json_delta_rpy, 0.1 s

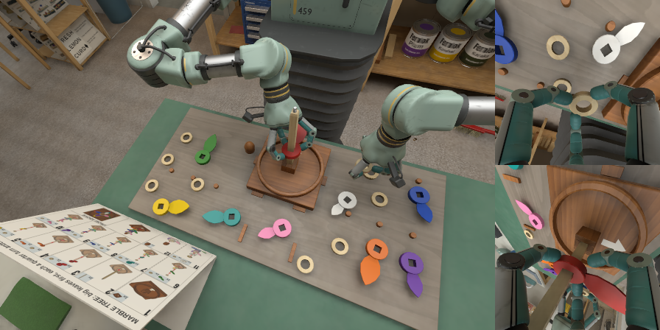R 399 23 114, 37 37 -85, -90 36 -24, 46, tips 0 -35 136, 21 12 130, -29 17 134. L 367 226 80, 0 0 -100, 81 -58 0, 34, tips 0 29 133, 14 -9 129, -23 -17 133. Base. Camera 734 94 684, -40 -25 -88, -37 92 -10

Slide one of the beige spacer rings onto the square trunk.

{"right": {"position": {"x": 0.2, "y": -0.3, "z": -9.7}, "grip": 0.22}, "left": {"position": {"x": 2.4, "y": -11.5, "z": 16.7}, "rotation": {"roll": 0.2, "pitch": 0.0, "yaw": -2.3}, "grip": 0.14, "thumb": {"thumb_x": 0.0, "thumb_y": -1.0, "thumb_z": -0.6}, "index": {"index_x": -1.5, "index_y": 0.5, "index_z": -0.9}, "middle": {"middle_x": 1.3, "middle_y": 1.6, "middle_z": -0.8}}}
